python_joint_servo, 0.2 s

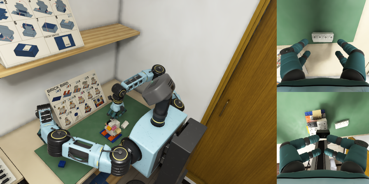R joints 110 35 -102 120 -76 82 -2, 373 -78 165, 1 0 -100, -11 -99 0, 14, tips 19 -15 109, 19 16 109, -19 11 107, -19 -12 107. L joints 90 29 -105 53 99 -78 -70, 611 257 59, 0 0 -100, 5 100 0, 72, tips 18 44 131, 19 -44 131, -19 -44 131, -19 44 131. Torso joints 658. Base. Camera -180 582 1027, 43 -68 -59, -78 -61 14
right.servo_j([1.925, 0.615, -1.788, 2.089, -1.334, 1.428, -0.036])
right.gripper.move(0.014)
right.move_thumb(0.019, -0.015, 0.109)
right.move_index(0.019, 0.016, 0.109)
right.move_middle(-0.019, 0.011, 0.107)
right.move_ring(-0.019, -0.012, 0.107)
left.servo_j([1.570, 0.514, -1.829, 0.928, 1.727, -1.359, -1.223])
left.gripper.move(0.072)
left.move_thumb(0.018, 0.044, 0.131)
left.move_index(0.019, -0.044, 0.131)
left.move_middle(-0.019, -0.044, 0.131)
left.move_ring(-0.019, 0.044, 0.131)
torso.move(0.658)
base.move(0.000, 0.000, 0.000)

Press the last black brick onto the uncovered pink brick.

right.servo_j([1.922, 0.542, -1.752, 2.129, -1.311, 1.418, -0.013])
right.gripper.move(0.000)
right.move_thumb(0.019, -0.012, 0.108)
right.move_index(0.019, 0.012, 0.107)
left.gripper.move(0.073)
left.move_index(0.019, -0.045, 0.131)
